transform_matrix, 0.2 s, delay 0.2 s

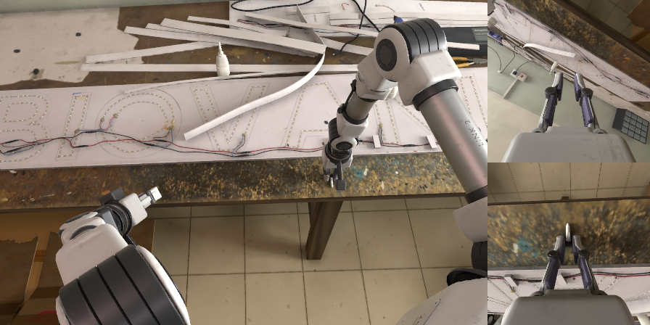R 469 -398 15, 0 0 -100, 71 71 0, 14. L 652 47 302, 32 -60 -73, 49 77 -41, 20. Camera 228 135 1067, 38 -32 -87, -72 -70 -5
right matrix: -0.708 0.706 0.001 0.469 0.706 0.708 -0.001 -0.398 -0.002 0.000 -1.000 0.015; gripper: 0.014
left matrix: -0.808 0.493 0.324 0.652 0.226 0.766 -0.602 0.047 -0.544 -0.413 -0.730 0.302; gripper: 0.020

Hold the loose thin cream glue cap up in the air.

right matrix: -0.708 0.706 -0.001 0.469 0.706 0.708 0.000 -0.398 0.001 0.000 -1.000 0.013; gripper: 0.000
left matrix: -0.808 0.493 0.323 0.652 0.227 0.766 -0.602 0.047 -0.544 -0.413 -0.730 0.302
